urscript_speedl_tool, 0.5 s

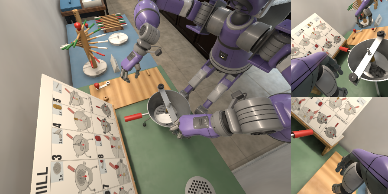R -67 502 460, 0 100 0, -87 0 -49, 31, tips 15 24 125, 24 70 126, 6 70 125, -10 40 66. L 140 454 161, 0 100 1, 98 0 -17, 35, tips 15 -22 124, 23 -72 126, 6 -71 125, -10 -40 66. Base. Camera 1448, 0 83 56, 100 0 0

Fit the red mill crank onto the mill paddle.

speedl(in_tool([-0.173, 0.129, 0.094, -0.01, 0.00, -0.03]), a=5) # right
rq_move(172) # right
set_thumb([0.000, 0.000, 0.000]) # right
set_index([0.000, 0.000, 0.000]) # right
set_middle([0.000, 0.000, 0.000]) # right
set_ring([0.000, 0.000, 0.000]) # right
speedl(in_tool([-0.053, 0.020, -0.021, 0.00, -0.01, 0.20]), a=5) # left
rq_move(163) # left
set_thumb([0.000, 0.000, 0.000]) # left
set_index([0.000, 0.000, 0.000]) # left
set_middle([0.000, 0.000, 0.000]) # left
set_ring([0.000, 0.000, 0.000]) # left
set_base([0.000, 0.000, 0.000])
